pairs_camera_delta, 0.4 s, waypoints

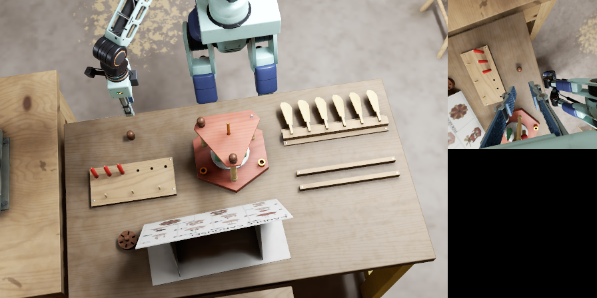R -288 -134 1786, 3 42 91, -10 -90 42, 35. Base. Camera 1747, -4 -43 -90

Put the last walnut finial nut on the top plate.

position x=+1 y=+0 z=+0 | base forward=+0 left=-28 turn_left=-0.1
